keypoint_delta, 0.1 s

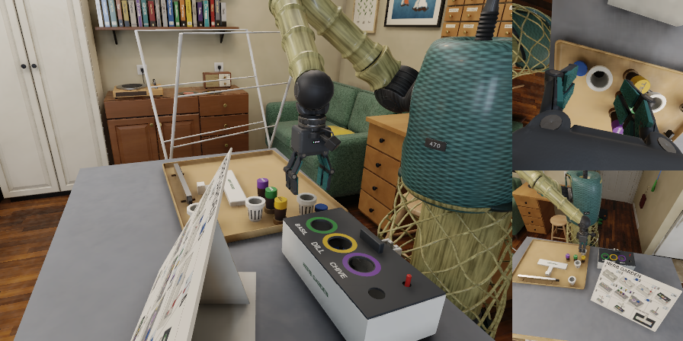R 130 365 780, 0 100 0, -95 0 -30, 73. Base. Camera 1317, 0 39 92, 100 0 0

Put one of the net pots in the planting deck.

R498510495489500496513500505 B500500500
